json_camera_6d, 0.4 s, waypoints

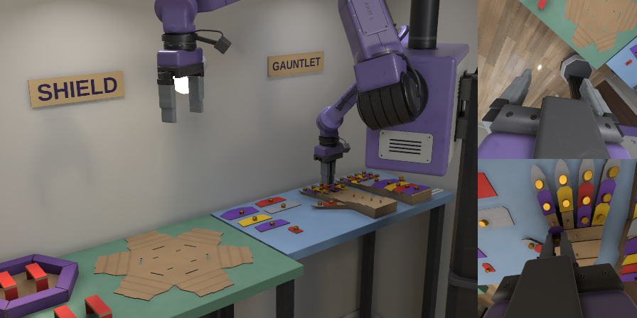R 306 69 1911, 1 96 28, 77 -18 61, 14. L -111 -96 1109, 2 96 28, 44 -26 86, 94. Base. Camera 687, -2 -96 -28
{"right": {"position": [0.306, 0.069, 1.911], "rotation": [-0.632, -0.206, 0.747, 0.774, -0.184, 0.605], "gripper": 0.014}, "left": {"position": [-0.111, -0.096, 1.109], "rotation": [-0.900, -0.108, 0.423, 0.436, -0.263, 0.861], "gripper": 0.094}, "base": [0.000, 0.000, 0.000]}

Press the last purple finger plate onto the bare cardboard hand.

{"right": {"position": [0.318, 0.074, 1.942], "rotation": [-0.631, -0.208, 0.748, 0.776, -0.189, 0.602], "gripper": 0.010}, "left": {"position": [-0.112, -0.095, 1.109], "rotation": [-0.900, -0.108, 0.423, 0.436, -0.262, 0.861], "gripper": 0.094}, "base": [0.000, 0.000, 0.000]}
